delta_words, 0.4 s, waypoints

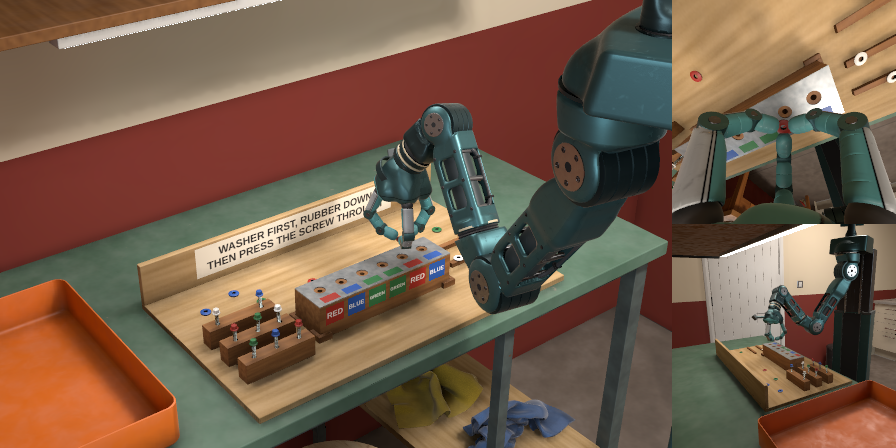R 103 880 1497, 0 100 0, 92 0 -39, 13, tips 0 -15 136, 13 7 136, -12 7 136. Base. Camera 987, -1 49 87, 100 1 0

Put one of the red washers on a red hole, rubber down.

R right 2 down 14 tipaway 0 close 13t500502498i496498498m504498498
